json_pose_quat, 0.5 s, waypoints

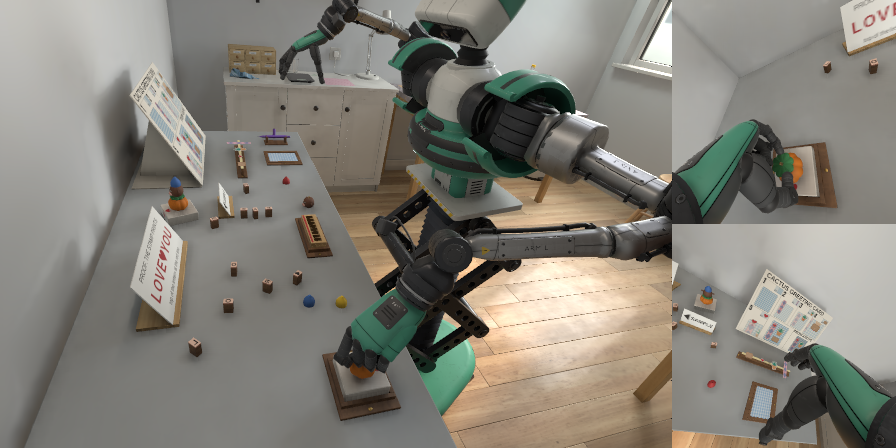R 343 -383 306, 1 0 -100, 97 -26 1, 96, tips 15 -12 123, 21 106 124, 4 106 125, -13 107 122, -28 104 102. L 391 428 62, -2 -12 -99, -92 -39 6, 16, tips 16 -24 108, 18 -65 108, 7 -45 63, -10 -43 56, -22 -42 51. Base. Camera 583 775 550, -28 -80 -54, -96 26 10
{"right": {"position": [0.343, -0.383, 0.306], "rotation": [0.005, 0.793, 0.610, 0.003], "gripper": 0.096, "thumb": [0.015, -0.012, 0.123], "index": [0.021, 0.106, 0.124], "middle": [0.004, 0.106, 0.125], "ring": [-0.013, 0.107, 0.122], "little": [-0.028, 0.104, 0.102]}, "left": {"position": [0.391, 0.428, 0.062], "rotation": [0.056, 0.834, -0.548, 0.028], "gripper": 0.016, "thumb": [0.016, -0.024, 0.108], "index": [0.018, -0.065, 0.108], "middle": [0.007, -0.045, 0.063], "ring": [-0.010, -0.043, 0.056], "little": [-0.022, -0.042, 0.051]}, "base": [0.000, 0.000, 0.000]}

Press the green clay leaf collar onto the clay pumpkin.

{"right": {"rotation": [0.005, 0.789, 0.615, 0.003]}, "left": {"position": [0.391, 0.429, 0.054], "rotation": [0.056, 0.834, -0.549, 0.027], "gripper": 0.002, "thumb": [0.016, -0.031, 0.103], "index": [0.019, -0.054, 0.103], "middle": [0.007, -0.045, 0.064], "little": [-0.021, -0.042, 0.051]}}
